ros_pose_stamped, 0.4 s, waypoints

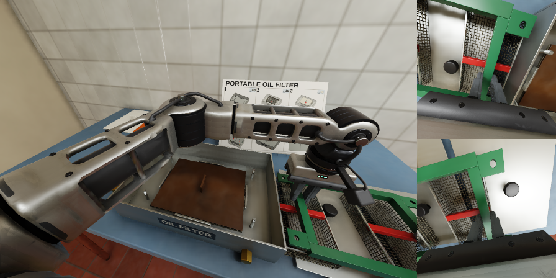R 380 -374 67, 0 0 -100, 8 -100 0, 18. L 399 -130 68, -1 1 -100, -8 100 1, 18. Base. Head 19 36. Camera 124 28 404, 77 26 -58, 32 -95 0
right_pose: {position: {x: 0.3802, y: -0.3742, z: 0.0669}, orientation: {x: -0.999, y: -0.038, z: -0.002, w: 0.001}}
right_gripper: {position: 0.0178}
left_pose: {position: {x: 0.3992, y: -0.1302, z: 0.0680}, orientation: {x: 0.038, y: -0.999, z: -0.003, w: 0.004}}
left_gripper: {position: 0.0178}
base: {forward: 0.0000, left: 0.0000, turn_left: 0.000}
head: {pan: 0.331, tilt: 0.620}

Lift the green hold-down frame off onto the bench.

right_pose: {position: {x: 0.3790, y: -0.3734, z: 0.0641}, orientation: {x: -0.999, y: -0.039, z: -0.002, w: 0.000}}
right_gripper: {position: 0.0458}
left_pose: {position: {x: 0.3986, y: -0.1290, z: 0.0648}, orientation: {x: 0.039, y: -0.999, z: -0.002, w: 0.003}}
left_gripper: {position: 0.0458}
base: {forward: 0.0000, left: -0.0001, turn_left: 0.000}
